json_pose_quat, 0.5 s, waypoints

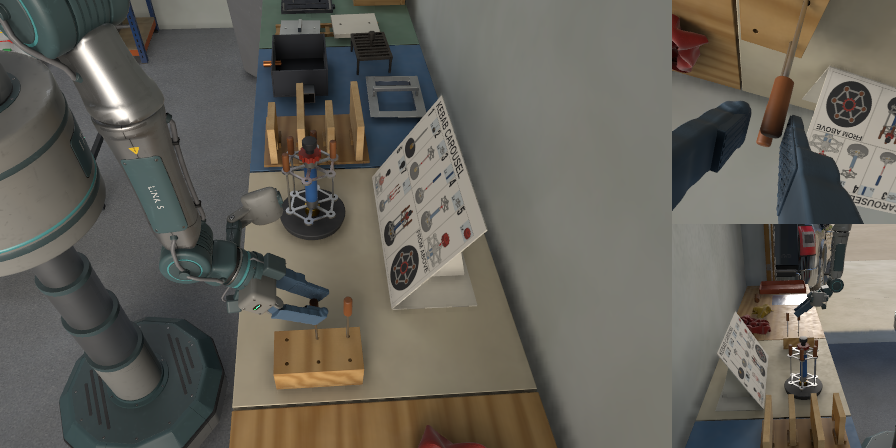R 465 -459 207, 73 -28 -62, 36 93 1, 28. Base. Camera 281 -894 944, 29 59 -75, 90 -44 1
{"arm": {"position": [0.465, -0.459, 0.207], "rotation": [0.429, 0.170, 0.884, -0.075], "gripper": 0.028}, "base": [0.000, 0.000, 0.000]}

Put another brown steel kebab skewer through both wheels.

{"arm": {"position": [0.464, -0.459, 0.207], "rotation": [0.426, 0.169, 0.886, -0.070], "gripper": 0.000}}
